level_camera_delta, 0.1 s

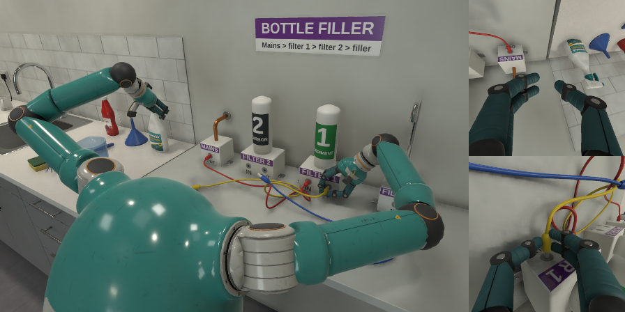R 265 583 862, -56 78 28, -67 -63 40, 8, tips 0 -14 144, 12 11 146, -12 12 146. L -296 358 1081, 16 72 68, -85 -25 47, 23, tips 0 21 146, 12 -19 147, -12 -20 147. Base. Camera 628, -3 46 89, 100 6 0

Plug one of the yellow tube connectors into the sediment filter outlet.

R506500509500500500492t500532480i500474486m500474486 L500500500500500500499t500501500i500500500m500499499 B500500500
